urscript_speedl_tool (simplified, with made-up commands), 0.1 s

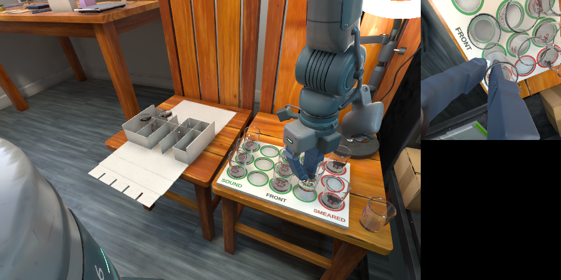R 195 383 350, 8 100 4, 92 -9 38, 8. Base. Camera 901, -4 62 78, 100 7 0

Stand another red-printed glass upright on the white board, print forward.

speedl(in_tool([0.000, 0.000, 0.000, 0.00, 0.00, 0.00]), a=5)
rq_move(238)
set_base([0.000, 0.000, 0.00])
